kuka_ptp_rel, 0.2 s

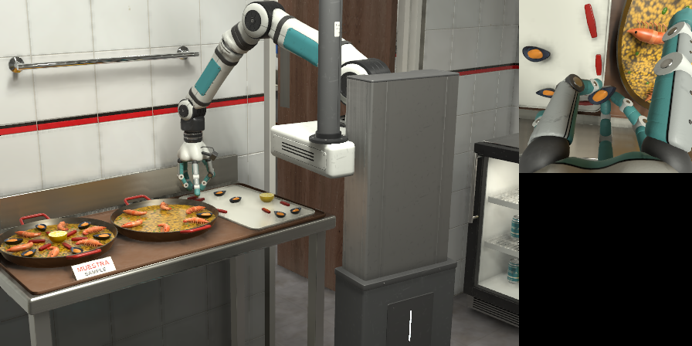R joints -21 59 80 -2 40 -30, 641 224 82, 1 -1 -100, 61 79 0, 23, tips 0 -22 147, 109 -36 133, 10 13 147, -12 17 147, -106 -34 134. Torso joints 889. Base. Camera -1373 1090 705, 85 -46 -26, -48 -88 0

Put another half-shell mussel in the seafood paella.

PTP_REL {A1 -2.57, A2 1.34, A3 -2.76, A4 -0.15, A5 1.13, A6 -5.33}
GRIP(7.4)
